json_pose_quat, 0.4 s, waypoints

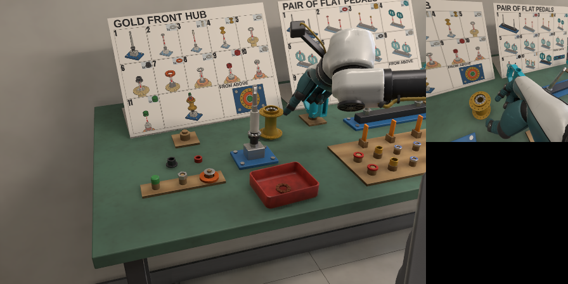R 410 -525 96, 53 6 -84, 12 -99 0, 24, tips 15 20 124, 15 74 126, 7 43 73, -10 40 65, -22 40 58. Base. Camera 164 245 458, 44 -75 -50, -87 -49 -4
{"arm": {"position": [0.410, -0.525, 0.096], "rotation": [0.017, -0.958, -0.055, -0.279], "gripper": 0.024, "thumb": [0.015, 0.020, 0.124], "index": [0.015, 0.074, 0.126], "middle": [0.007, 0.043, 0.073], "ring": [-0.010, 0.040, 0.065], "little": [-0.022, 0.040, 0.058]}, "base": [0.000, 0.000, 0.000]}

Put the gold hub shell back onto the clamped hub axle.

{"arm": {"position": [0.408, -0.537, 0.035], "rotation": [-0.019, -0.922, 0.048, -0.383], "middle": [0.007, 0.043, 0.074], "little": [-0.021, 0.039, 0.060]}}
